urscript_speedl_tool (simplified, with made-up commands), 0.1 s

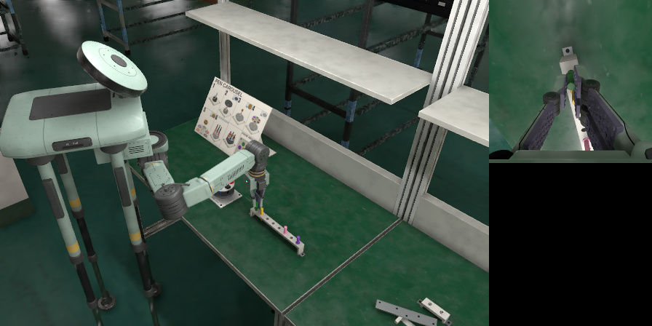R 47 1128 1247, 0 100 0, 88 0 47, 8. Base. Camera 2013, 0 60 80, 100 0 0

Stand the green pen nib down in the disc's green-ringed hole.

speedl(in_tool([0.011, 0.000, -0.134, 0.00, 0.00, 0.00]), a=5)
rq_move(243)
set_base([0.000, 0.000, 0.00])
